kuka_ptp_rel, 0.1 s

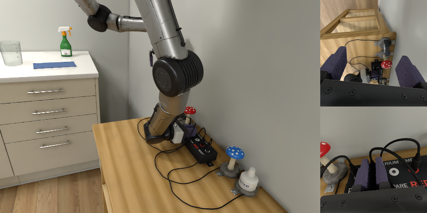R joints 8 33 -82 64 -65 -83 -34, 324 -346 901, 91 -39 -13, -40 -92 0, 12. L joints 42 10 -70 87 44 -89 119, 445 -37 1091, 1 -8 -100, 79 -61 6, 94. Torso joints 760. Base. Camera -323 -729 1375, 67 59 -45, 69 -72 8

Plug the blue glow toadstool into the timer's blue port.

R: PTP_REL {A1 0.04, A2 -0.01, A3 -0.10, A4 -0.15, A5 -0.12, A6 0.20, A7 0.13}
R: GRIP(23.6)
